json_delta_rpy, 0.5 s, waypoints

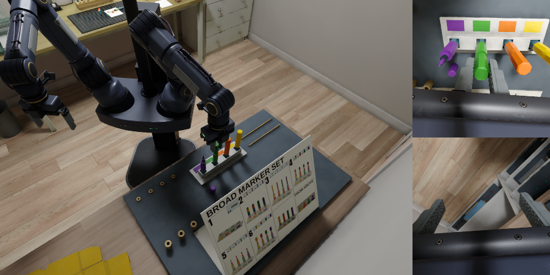R 390 -201 1077, 0 0 -100, 0 100 0, 110. L 376 366 1005, 0 0 -100, -63 77 0, 20. Base. Camera 905 366 1726, -62 -4 -78, -9 100 2

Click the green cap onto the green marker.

{"right": {"position": {"x": 0.3, "y": 0.4, "z": 0.0}, "rotation": {"roll": -0.1, "pitch": 0.0, "yaw": 0.0}}, "left": {"position": {"x": 0.1, "y": 0.2, "z": -10.8}, "rotation": {"roll": -0.1, "pitch": 0.1, "yaw": 0.5}, "grip": 0.00}, "base": {"forward": 0.0, "left": 0.3, "turn_left": 0.0}}
